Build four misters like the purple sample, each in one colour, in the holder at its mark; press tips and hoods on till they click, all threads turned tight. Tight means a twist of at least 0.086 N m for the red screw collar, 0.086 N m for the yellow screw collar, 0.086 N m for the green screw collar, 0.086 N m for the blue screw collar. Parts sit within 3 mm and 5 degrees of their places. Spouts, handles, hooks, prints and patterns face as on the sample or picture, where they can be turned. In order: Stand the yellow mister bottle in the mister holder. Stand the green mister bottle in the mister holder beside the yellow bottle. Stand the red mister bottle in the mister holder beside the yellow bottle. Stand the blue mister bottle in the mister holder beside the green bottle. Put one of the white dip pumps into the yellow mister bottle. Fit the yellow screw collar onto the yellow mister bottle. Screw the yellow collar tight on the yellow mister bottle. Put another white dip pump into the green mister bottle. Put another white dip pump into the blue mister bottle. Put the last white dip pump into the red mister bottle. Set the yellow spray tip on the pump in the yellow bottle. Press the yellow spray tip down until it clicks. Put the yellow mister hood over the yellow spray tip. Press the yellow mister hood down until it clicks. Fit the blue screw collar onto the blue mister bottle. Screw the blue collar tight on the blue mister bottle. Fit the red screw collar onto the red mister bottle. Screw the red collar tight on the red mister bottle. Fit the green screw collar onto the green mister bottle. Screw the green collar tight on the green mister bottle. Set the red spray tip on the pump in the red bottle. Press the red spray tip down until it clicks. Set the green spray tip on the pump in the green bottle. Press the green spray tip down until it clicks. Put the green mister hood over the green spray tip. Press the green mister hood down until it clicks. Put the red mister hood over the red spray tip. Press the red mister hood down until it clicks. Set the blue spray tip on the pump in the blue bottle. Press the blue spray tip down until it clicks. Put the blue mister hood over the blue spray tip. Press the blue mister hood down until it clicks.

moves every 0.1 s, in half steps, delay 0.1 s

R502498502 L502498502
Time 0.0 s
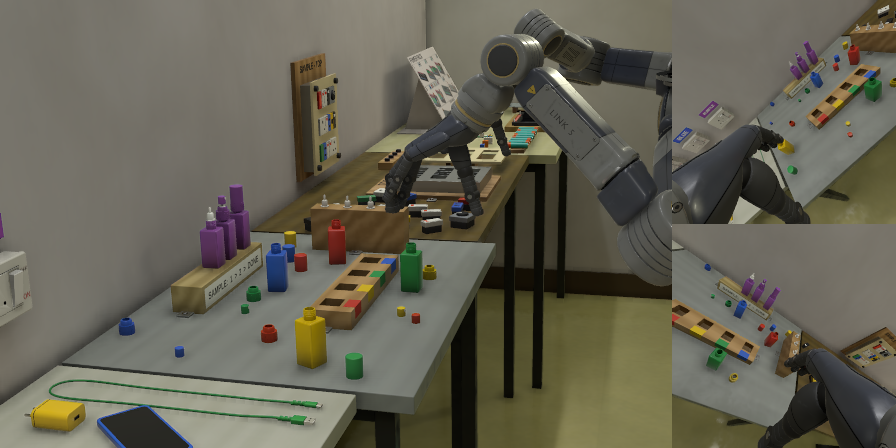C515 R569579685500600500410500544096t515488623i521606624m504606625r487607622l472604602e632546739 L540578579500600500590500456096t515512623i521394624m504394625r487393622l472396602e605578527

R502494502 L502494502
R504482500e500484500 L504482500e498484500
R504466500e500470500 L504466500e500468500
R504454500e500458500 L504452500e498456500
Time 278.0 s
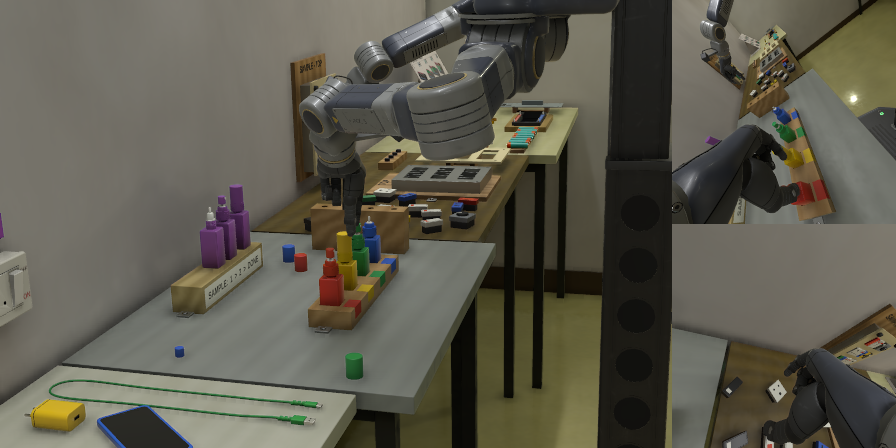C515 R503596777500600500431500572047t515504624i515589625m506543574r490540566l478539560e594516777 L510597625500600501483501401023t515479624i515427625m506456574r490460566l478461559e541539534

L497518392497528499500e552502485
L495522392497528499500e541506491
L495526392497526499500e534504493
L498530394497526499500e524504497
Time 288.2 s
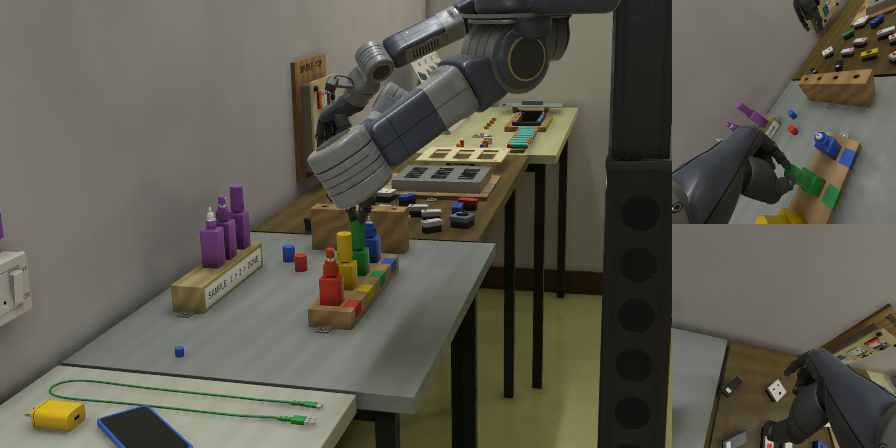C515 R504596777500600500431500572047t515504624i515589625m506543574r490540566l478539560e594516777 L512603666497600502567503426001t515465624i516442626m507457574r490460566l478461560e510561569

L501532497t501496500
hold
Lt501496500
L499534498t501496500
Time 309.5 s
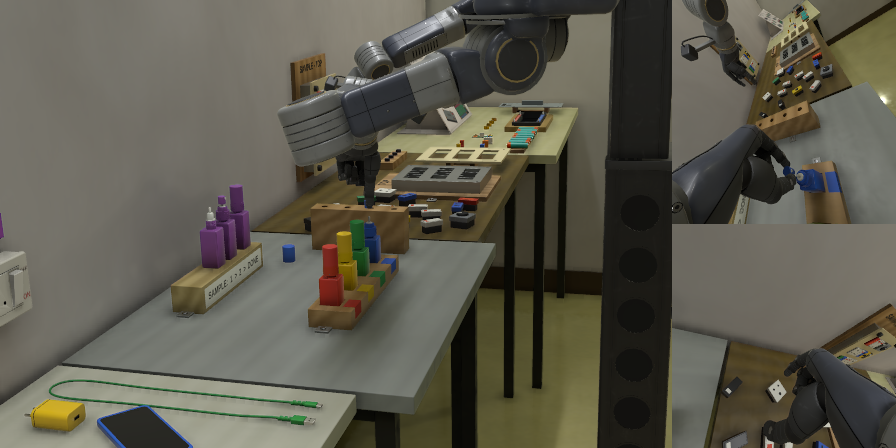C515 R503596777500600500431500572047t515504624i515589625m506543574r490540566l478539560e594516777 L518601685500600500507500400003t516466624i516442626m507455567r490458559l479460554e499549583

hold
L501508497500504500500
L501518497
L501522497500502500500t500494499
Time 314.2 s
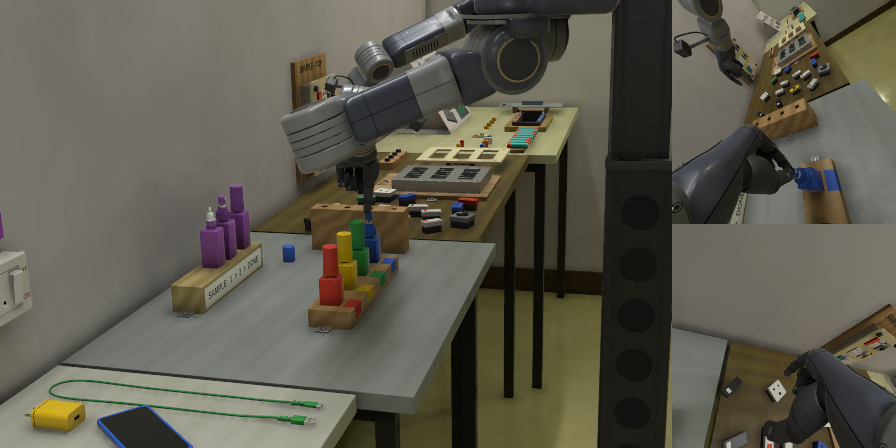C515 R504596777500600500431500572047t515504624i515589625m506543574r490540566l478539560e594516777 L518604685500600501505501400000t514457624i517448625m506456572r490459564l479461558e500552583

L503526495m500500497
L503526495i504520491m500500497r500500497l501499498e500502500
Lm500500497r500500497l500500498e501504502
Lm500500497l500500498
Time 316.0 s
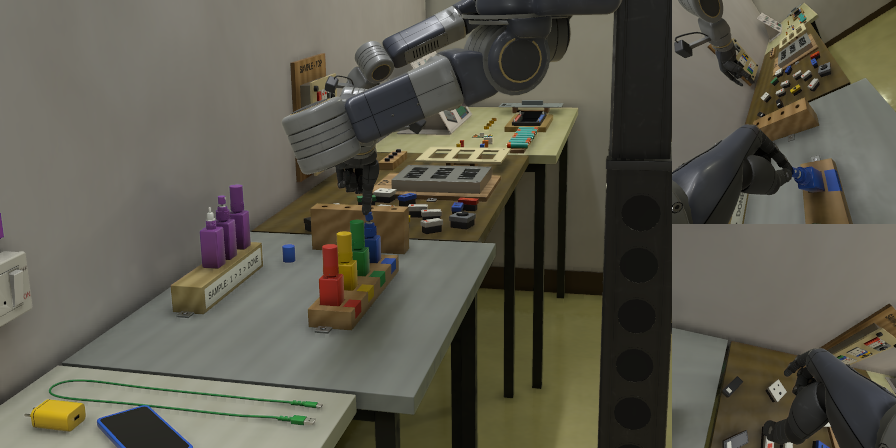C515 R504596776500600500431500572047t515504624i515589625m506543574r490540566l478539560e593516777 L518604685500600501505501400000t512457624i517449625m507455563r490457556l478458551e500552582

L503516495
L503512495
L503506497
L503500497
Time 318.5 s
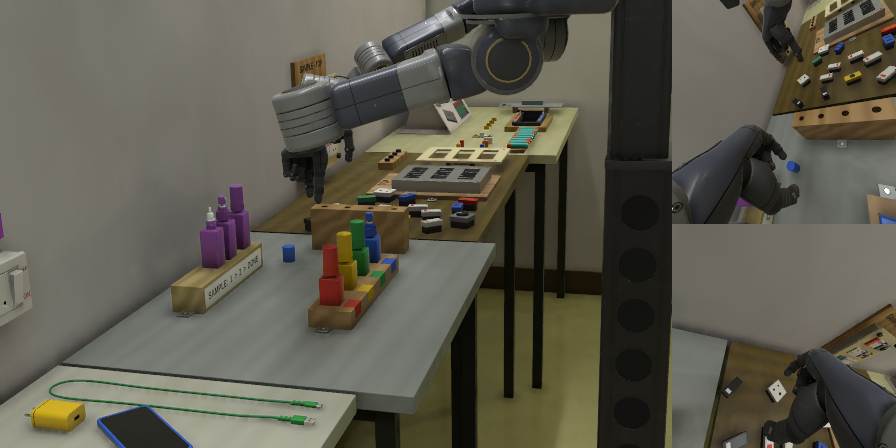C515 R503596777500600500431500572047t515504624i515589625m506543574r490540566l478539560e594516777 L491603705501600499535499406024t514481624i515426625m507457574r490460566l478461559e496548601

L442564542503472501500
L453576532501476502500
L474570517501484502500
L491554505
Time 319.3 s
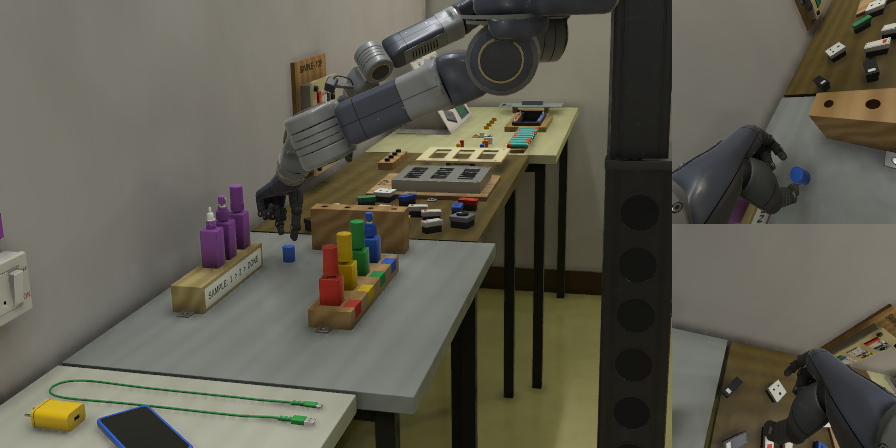C515 R503596777500600500431500572047t515504624i515589625m506543574r490540566l478539560e594516777 L478623715500600499553499415023t515479624i515427626m507457574r490460566l478461559e500557615

hold
L501512497e503502501
L501526497503498501500e505508503
L501532497
L501530497
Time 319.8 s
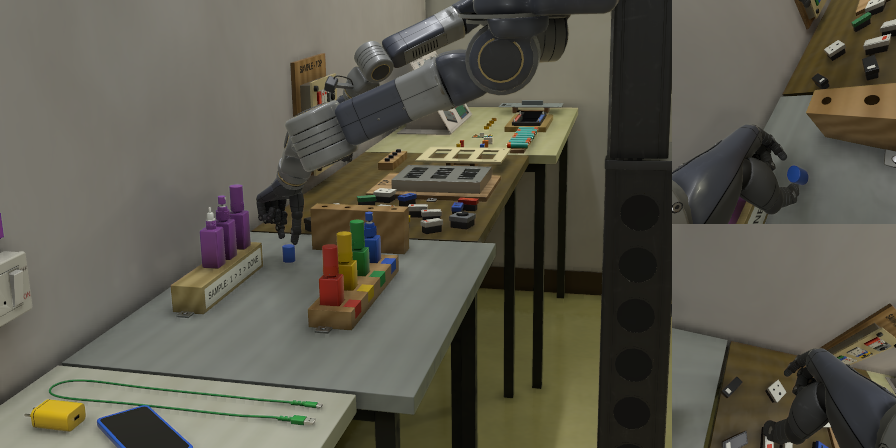C515 R503596777500600500431500572047t515504624i515589625m506543574r490540566l478539560e594516777 L478626715500600500554500416023t515479624i515427626m507457574r490460566l478461559e500558615

L501522497
L501514497
hold
hold
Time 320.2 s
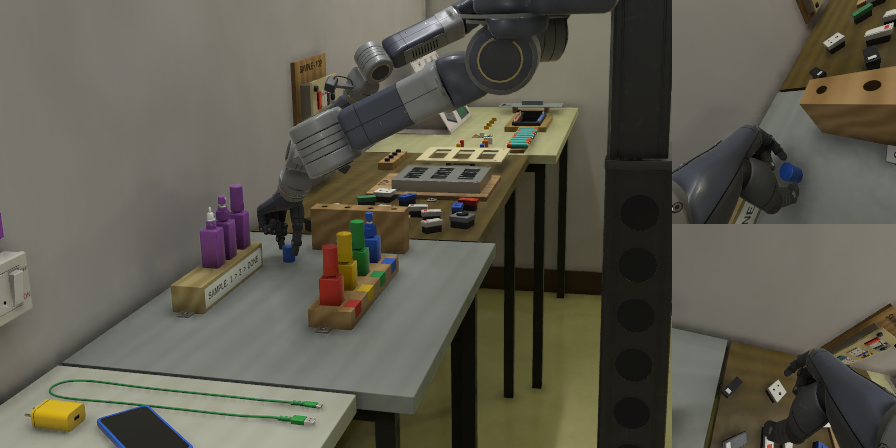C515 R503596777500600500431500572047t515504624i515589625m506543574r490540566l478539560e594516777 L478631715500600500554500416023t515479624i515427626m507457574r490460566l478461559e501561616

hold
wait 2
L501500496t500493501i500509500
L499502496t500489500i500512500
Lt500495500i500503500
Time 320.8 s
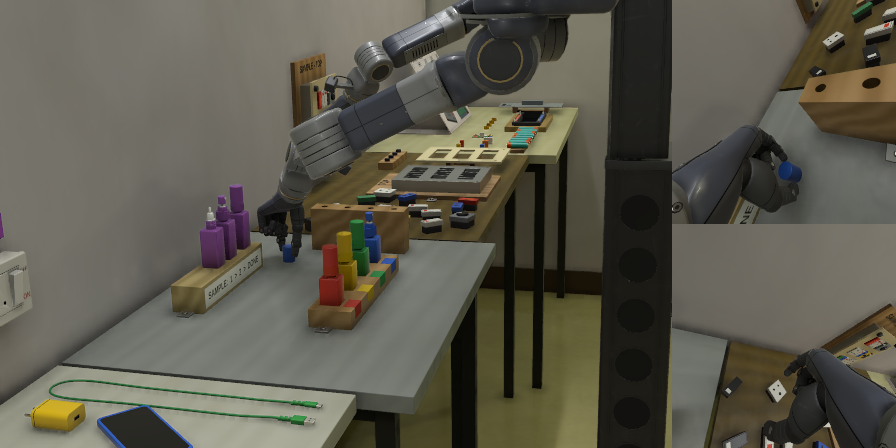C515 R503596777500600500431500572047t515504624i515589625m506543574r490540566l478539560e594516777 L478632714500600500554500416013t515474625i515434626m507457574r490460566l478461559e502561616

Lt501494499i501506499m500500499r500500499l501500499
Lt501492498i501510497m500500497r500500497l501500498
L501494497t501490497i501513496l501500497
L503476495t501490497i502511497m500500497r500500497
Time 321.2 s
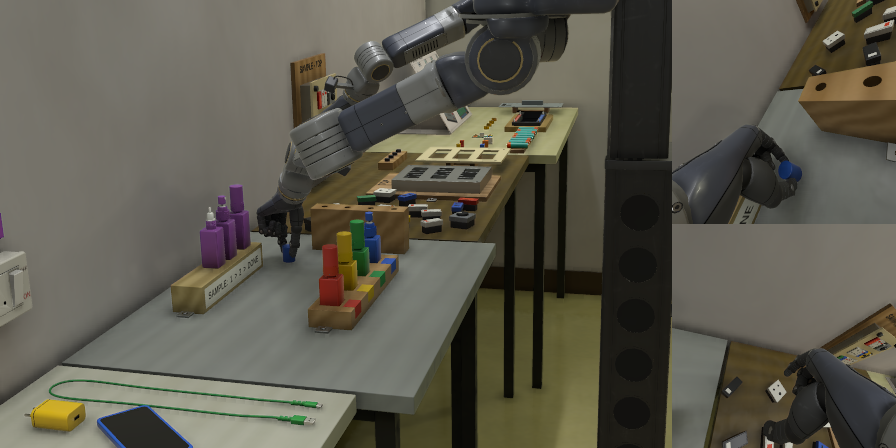C515 R503596777500600500431500572047t515504624i515589625m506543574r490540566l478539560e594516777 L478632715500600500554500416010t515472624i515436625m507457572r490460564l479460558e502561616

L504454494t501488497i502511497m500500497r500500497l500500498
L513430489500498500500m500500497r500500497l500500498e484468482
L526414481500494500500m500500497r500500497l500500498e480460477
L538412469500492500500e483466468
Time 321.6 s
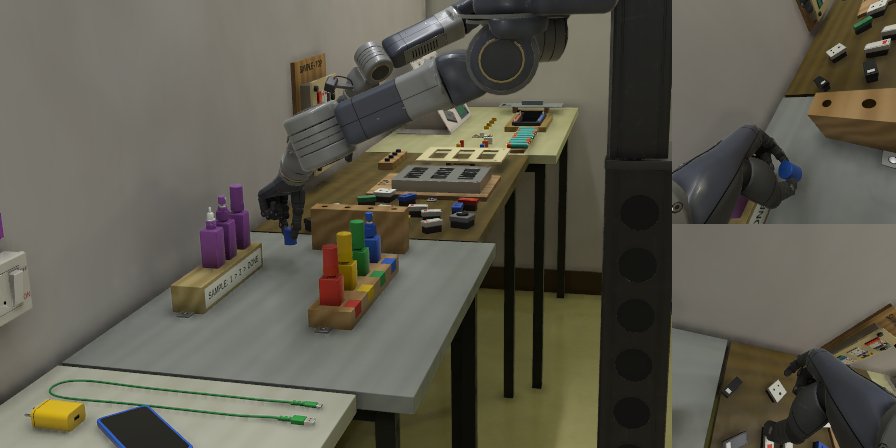C515 R503596777500600499431500572047t515504624i515589625m506543574r490540566l478539560e594516777 L480618712499600501556501417010t515471624i516436625m507457568r490460560l479460555e498555612

L550418461499492498500t501489497m500500497r500499497l500499498e488474464
L561428453499492498500e491476465
L566438450499492498500m500500497l500499498e493480466
L571448446497492499500m500499498r499499499e495482470
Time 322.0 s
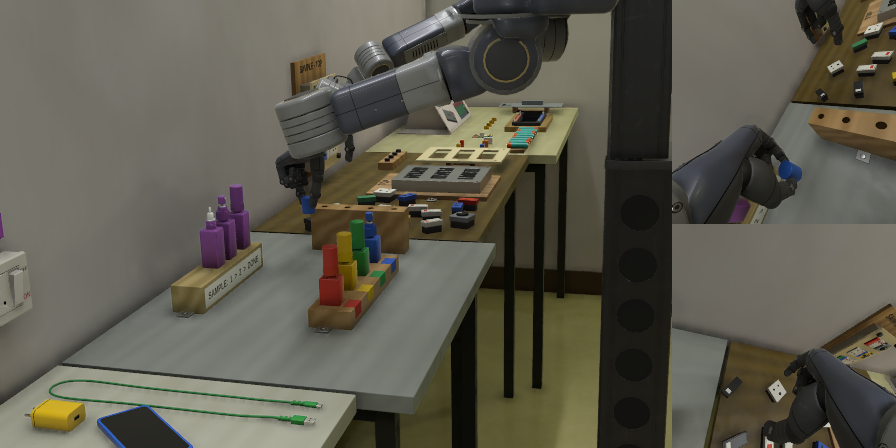C515 R503596777500600500431500572047t515504624i515589625m506543574r490540566l478539560e594516777 L493602703500600501561501421010t515471624i516436625m507456565r490459557l478459552e496550603

L575456445498492501500e497490472
L578466442500492500500e500496475
L580474441499492498500m500499499r500499499l500499499e500496479
L573490445497494499500
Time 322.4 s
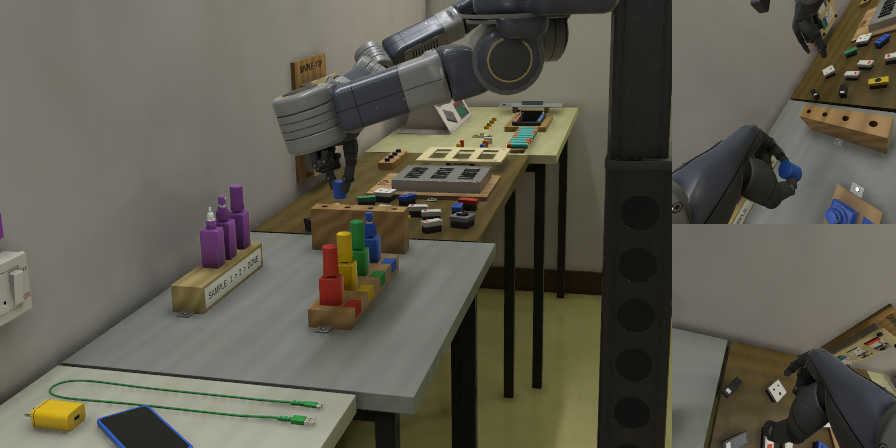C515 R503596777500600499431500572047t515504624i515589625m506543574r490540566l478539560e594516777 L507594692500600501565501424010t515471624i516436625m507455563r490458557l478459552e496548598

L561508453497496499500
L539524471
L517528486
L507518496
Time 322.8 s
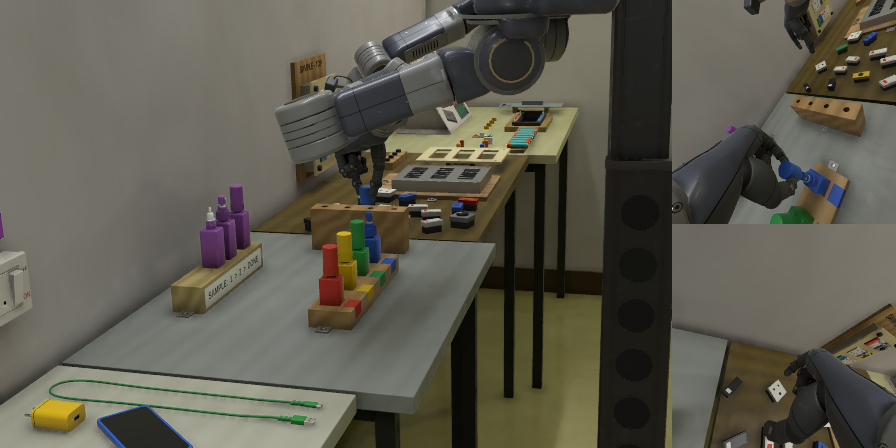C515 R503596777500600500431500572047t515504624i515589625m506543574r490540566l478539560e594516777 L518597684500600500567500426011t515471624i516436625m507455563r490458556l478458551e497551596

L503506497
hold
hold
hold
L503502501501500504500
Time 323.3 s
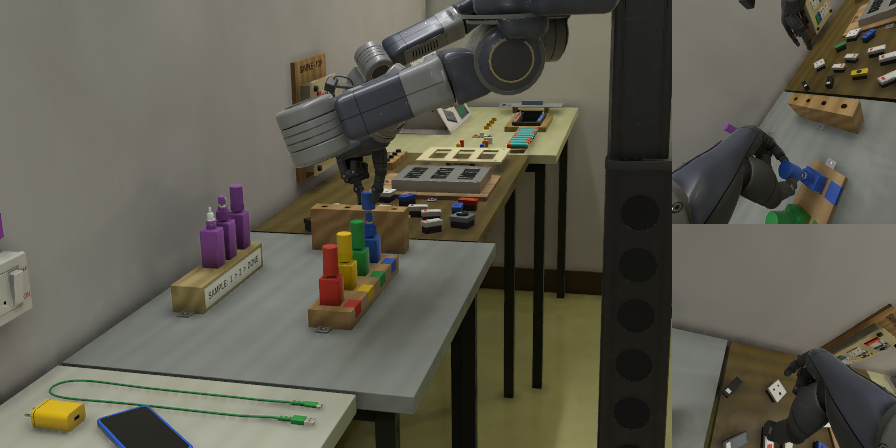C515 R503596777500600500431500572047t515504624i515589625m506543574r490540566l478539560e594516777 L518598684501600500567499426011t515471624i516436625m507455563r490458556l478458551e497552595

L505506503504500505500
L504516501e503504501
L501526497501498502500
L501528497
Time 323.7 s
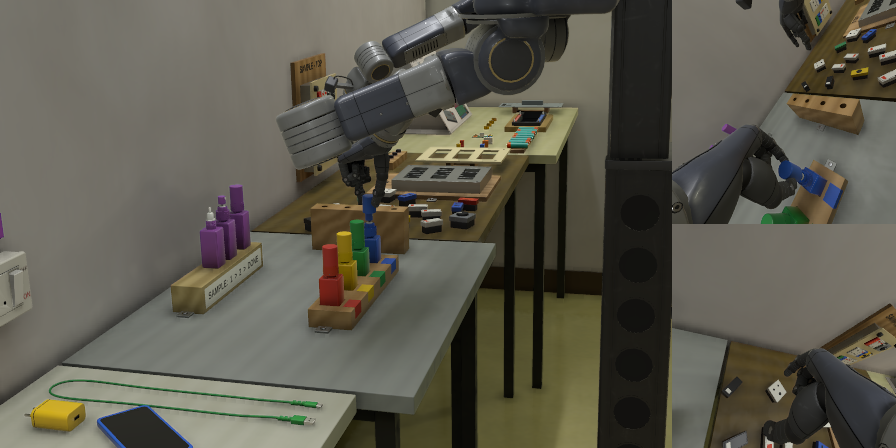C515 R503596777500600500431500572047t515504624i515589625m506543574r490540566l478539560e594516777 L518601685498600501567502426011t515471624i516436625m507455563r490458556l478458551e498553596

L501528497
L501522497
L501514497
L501506497
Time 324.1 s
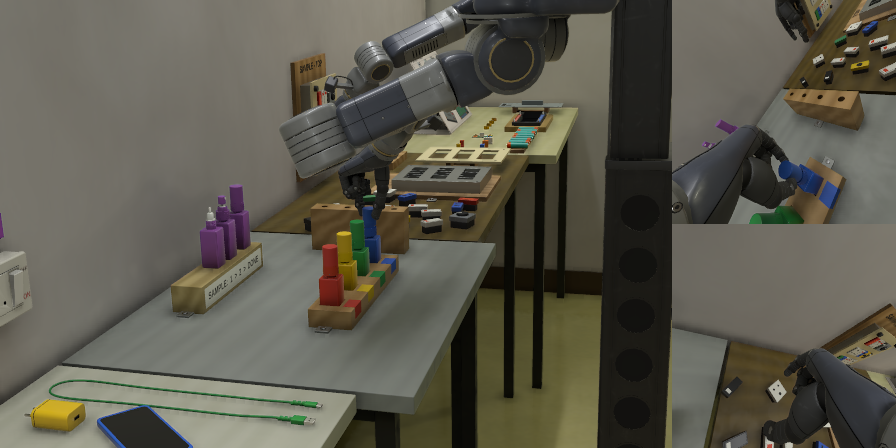C515 R503596777500600500431500572047t515504624i515589625m506543574r490540566l478539560e594516777 L518607685498600501567502426011t515471624i516436625m507455563r490458556l478458551e499556596

hold
hold
L501498497t501494499i501506499
L501494497t500501500i500501500
L501482497t500502500i500499500
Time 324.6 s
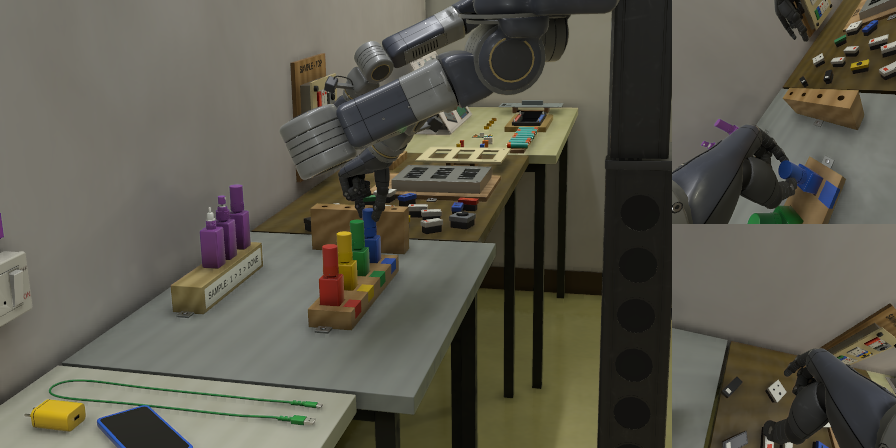C515 R503596777500600500431500572047t515504624i515589625m506543574r490540566l478539560e594516777 L518607685498600501567502426011t515471624i516436626m507455563r490458556l478458551e499556595

L501470497t500503500i500497500
L502470499t500503500i500496500e491478505
L503478497t500504500i500495500m500501503r500501502l500501501e495486504
L501488497m500501506r500503503l500500503e498494501
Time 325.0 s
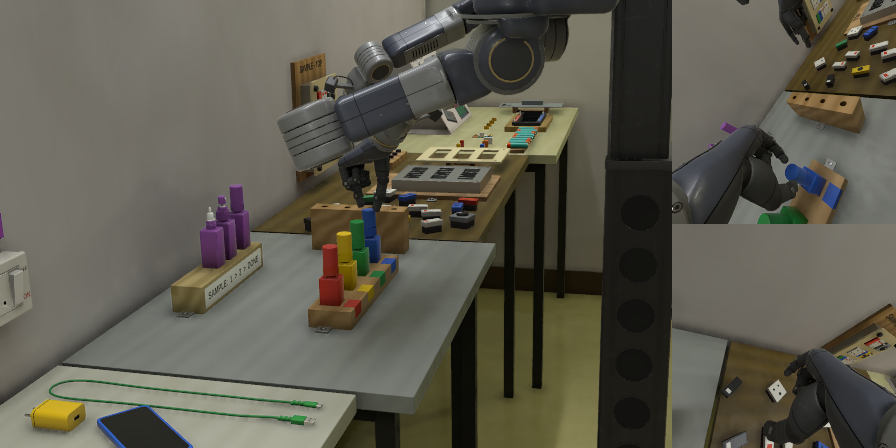C515 R503596777500600500431500572047t515504624i515589625m506543574r490540566l478539560e594516777 L518601685498600501567502426017t515475624i516432626m507455563r490458556l478458551e498554596

Lr500501506l500501503
Lm499500506r500500504l501502506
Lm499500505r500500503
Li499499500m500501505r500500502l500500503
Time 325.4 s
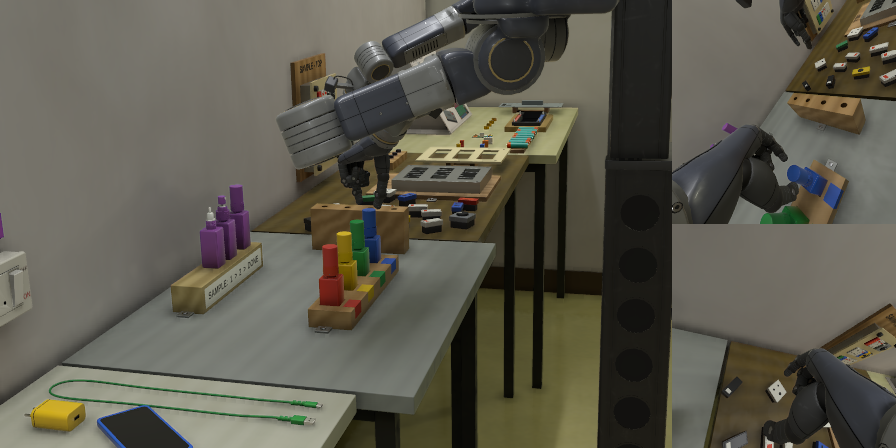C515 R503596777500600500431500572047t515504624i515589625m506543574r490540566l478539560e594516777 L518601685498600501567502426020t515478624i516429626m506456570r490459562l478460556e498553596

Lm500500502r500500502l500500502
Lt500496500i499505500m500500502r500500503
Lt500495500i500506500r500500503
L503500497i500507500m500500501
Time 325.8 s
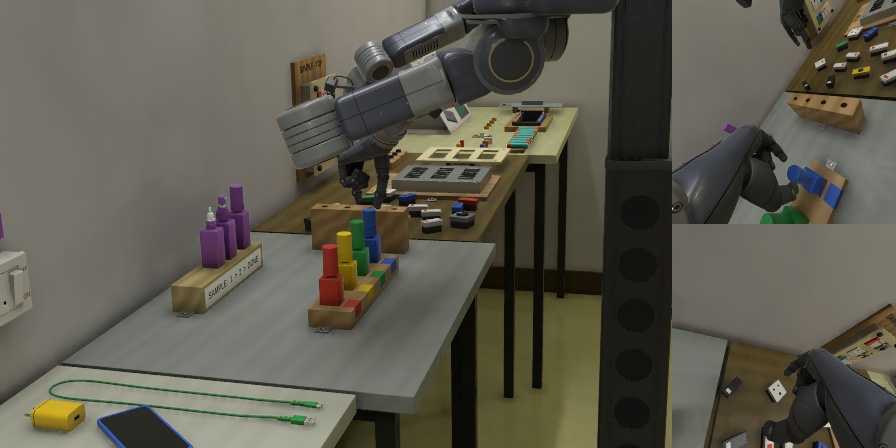C515 R503596777500600500431500572047t515504624i515589625m506543574r490540566l478539560e594516777 L518601685498600501567502426017t515476624i515431626m506457574r490460565l478461559e498553596

Lt500496500i500507500
Lt500497500i500507500
L502500499t500496500i501507499
Lt500496500i501507499
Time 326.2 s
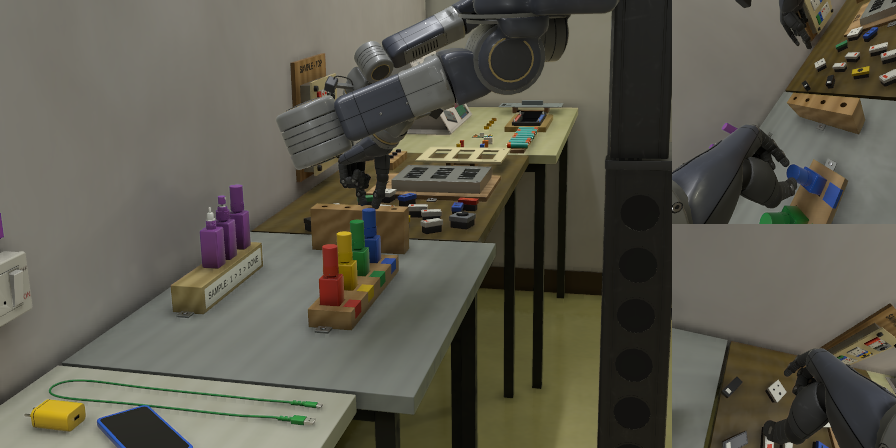C515 R503596777500600500431500572047t515504624i515589625m506543574r490540566l478539560e594516777 L519601685498600501567502426008t515471624i515440626m506456574r490460566l478461559e498553596

Lt500496500i501506500
L501500497t500496500
L501504497t500496500i500505500
L501510497t500496500
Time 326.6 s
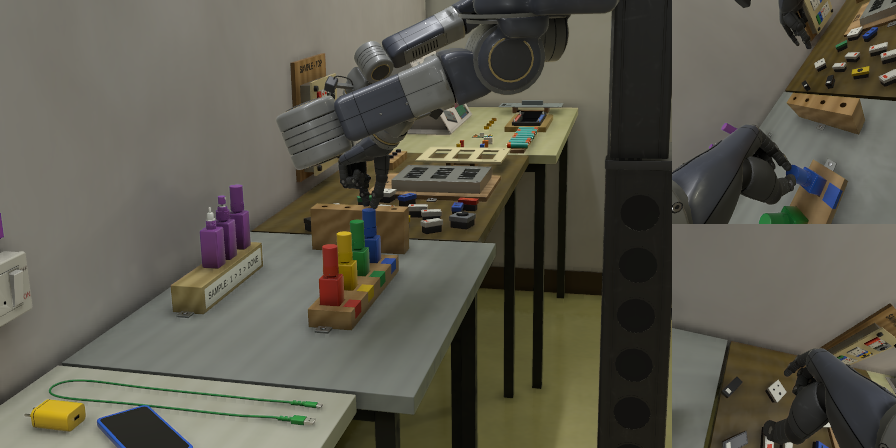C515 R503596777500600500431500572047t515504624i515589625m506543574r490540566l478539560e594516777 L519601685498600501567502426000t515466624i516446626m506456574r490460566l478461559e498553597

L501514497t500496500
L501514497t500496500i500501500
L503520495t500497499i500504499
L501524496t501493497i501508497m500500498r500500498l501500499
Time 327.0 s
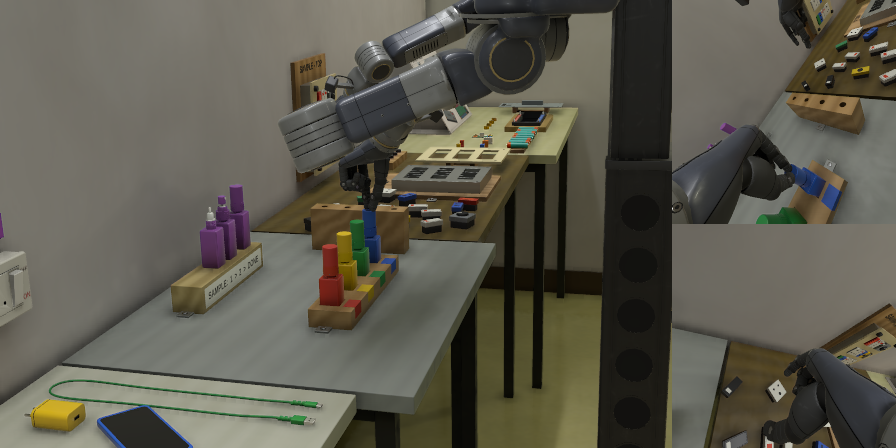C515 R504596777500600500431500572047t515504624i515589625m506543574r490540566l478539560e594516777 L519602685497600502567503426000t514463625i517449625m506456574r490460566l478461559e498554596

L501528496m500500497r500500497l501500498
L500532494m500500497
L502532493t501491498m500500497r500499498l500500498
L502534493
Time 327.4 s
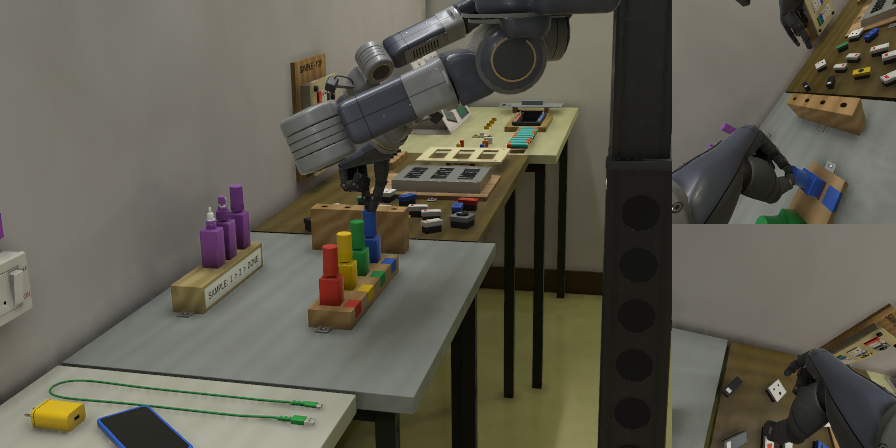C515 R504596776500600500431500572047t515504624i515589625m506543574r490540566l478539560e593516777 L518603685497600503567504426000t514466624i517451625m506456571r490460563l479460557e498555596

hold
hold
Lt501489497i501507498m500500499r500500499l500500499
Lt502488496i502508497r500500498
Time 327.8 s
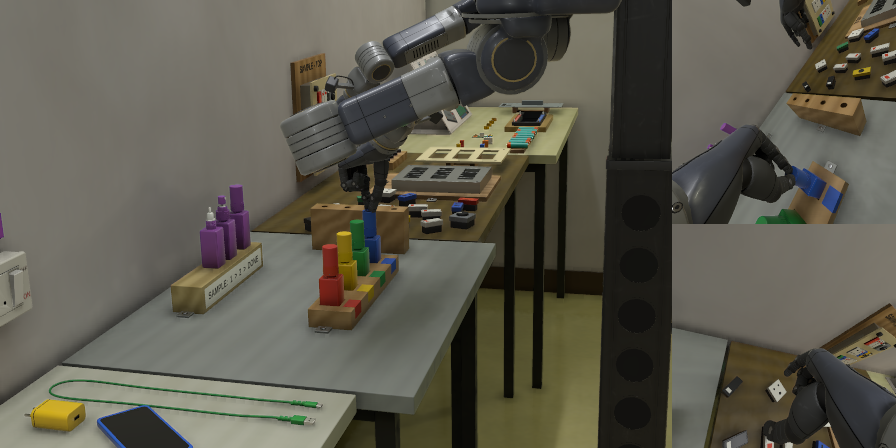C515 R504596777500600500431500572047t515504624i515589625m506543574r490540566l478539560e593516777 L518603686497600503567504426000t514466625i517452625m506456570r490459563l479460556e498555595

L504530492m500500499l500499499
L503510495t501498499i499495501m500500501r499500500l501500500
L503484495t501517501i497473503m500500503r500500502l500500502e493484504
L501446485t501530501i497460502m500500505l500500503e488464495
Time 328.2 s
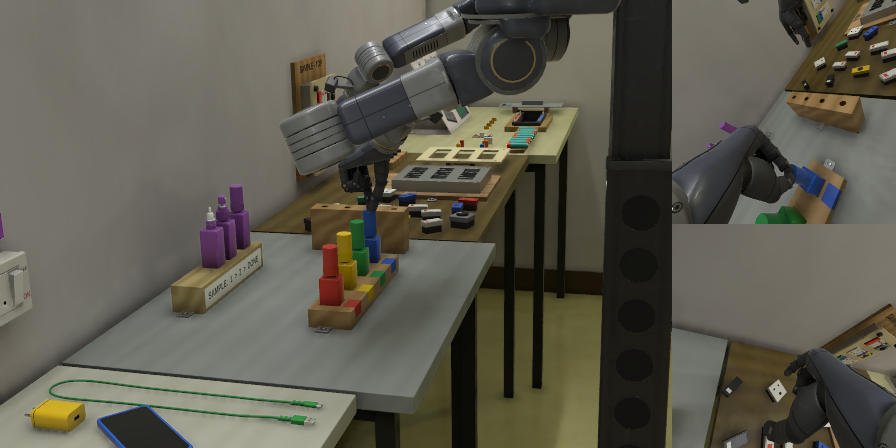C515 R503596777500600500431500572047t515504624i515589625m506543574r490540566l478539560e593516777 L519603685498600501568502426000t514465624i518452624m506456569r490459561l479460555e498555596

L502416468500502500500t500528500i498464499m500500504r500500502
L500416441r500500502l500500502
L497432419r500500502
L495450407499500498500e522474398
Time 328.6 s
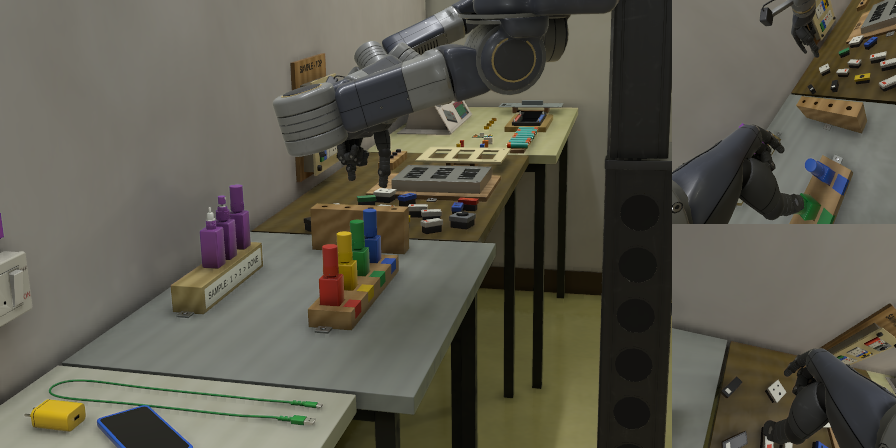C515 R504596777500600500431500572047t515504624i515589625m506543574r490540566l478539560e594516777 L518587676498600501567502426045t515494624i515411625m506456574r490459564l478460559e497547590

L494462401r500501501l501501501e539478387
L495472399r500501501e560490374
L495482399499500498500e583500373
L497490417
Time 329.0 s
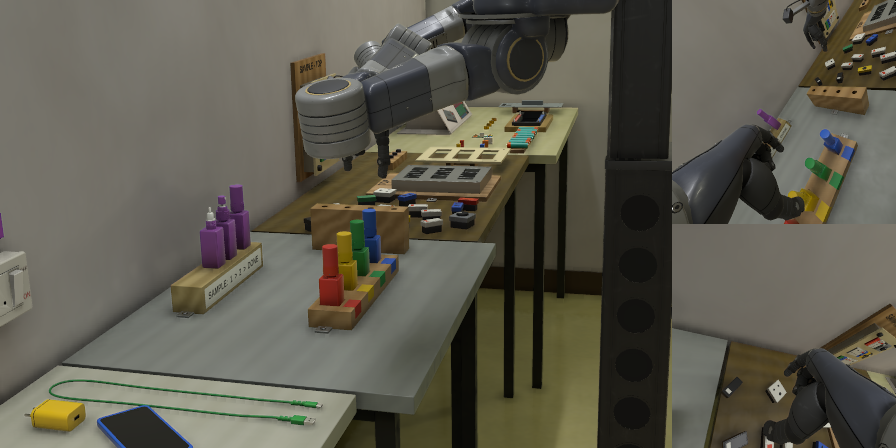C515 R503596777500600500431500572047t515504624i515589625m506543574r490540566l478539560e594516777 L516579652499600501567501426047t515496624i515410625m506456574r490460566l479461560e510543558

L499494439
L500496468
hold
hold
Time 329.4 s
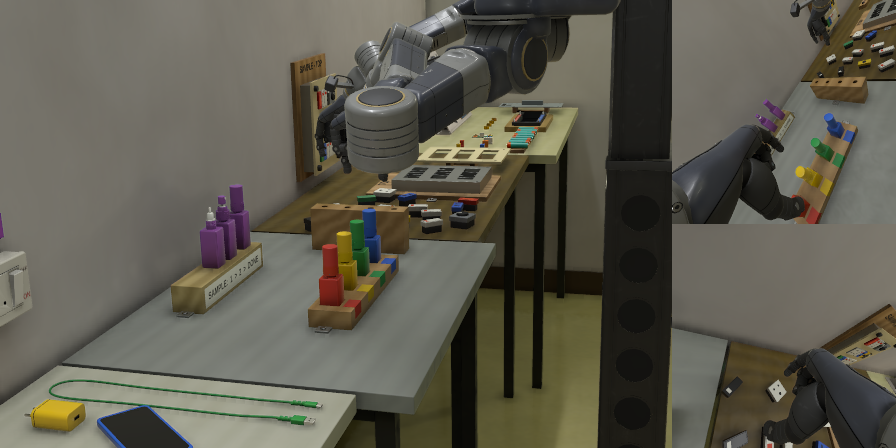C515 R504596776500600500431500572047t515504624i515589625m506543574r490540566l478539560e594516777 L516578644500600501567501426047t515496624i515410625m506456574r490460566l479461560e520545548

hold
L501500497
hold
L501500497
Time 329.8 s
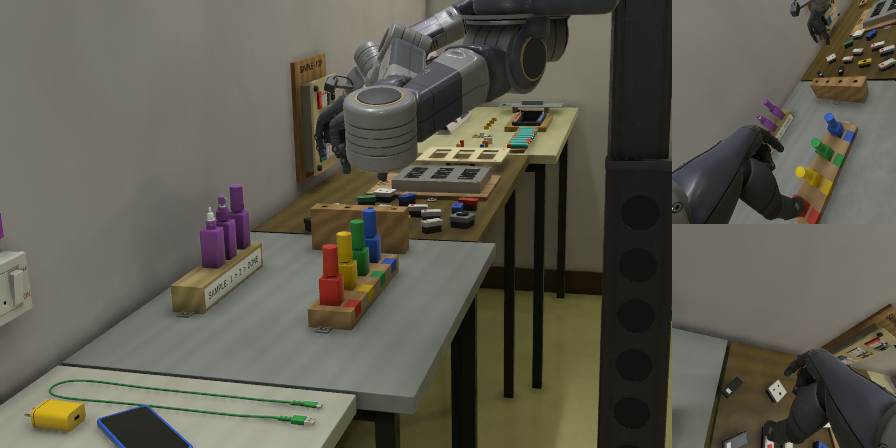C515 R503596777500600500431500572047t515504624i515589625m506543574r490540566l478539560e594516777 L516578644500600501567501426047t515496624i515410625m506456574r490460566l479461560e520545548

hold
hold
hold
hold
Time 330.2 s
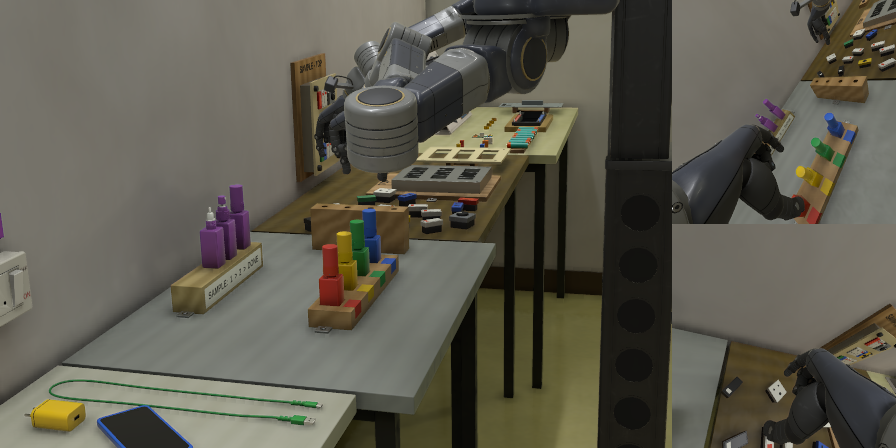C515 R503596777500600500431500572047t515504624i515589625m506543574r490540566l478539560e594516777 L516578644500600501567501426047t515496624i515410625m506456574r490460566l479461560e520545548

hold
hold
hold
hold
